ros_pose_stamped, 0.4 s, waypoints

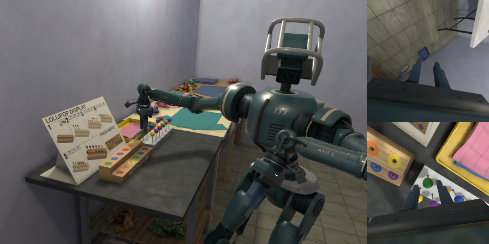R 310 -623 110, -1 0 -100, -14 -99 0, 40. L 409 217 181, 57 0 -82, 82 1 57, 28. Base. Camera 998 666 659, -56 -76 -33, -82 57 7
right_pose: {position: {x: 0.3105, y: -0.6225, z: 0.1096}, orientation: {x: -0.998, y: 0.069, z: 0.005, w: 0.002}}
right_gripper: {position: 0.0403}
left_pose: {position: {x: 0.4095, y: 0.2166, z: 0.1815}, orientation: {x: 0.672, y: 0.677, z: 0.211, w: 0.214}}
left_gripper: {position: 0.0281}
base: {forward: 0.0000, left: 0.0000, turn_left: 0.000}

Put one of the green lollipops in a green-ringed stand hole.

right_pose: {position: {x: 0.3106, y: -0.6224, z: 0.0790}, orientation: {x: -0.998, y: 0.069, z: 0.003, w: 0.002}}
left_pose: {position: {x: 0.4094, y: 0.2167, z: 0.1817}, orientation: {x: 0.672, y: 0.677, z: 0.211, w: 0.213}}
base: {forward: -0.0002, left: -0.0002, turn_left: 0.000}
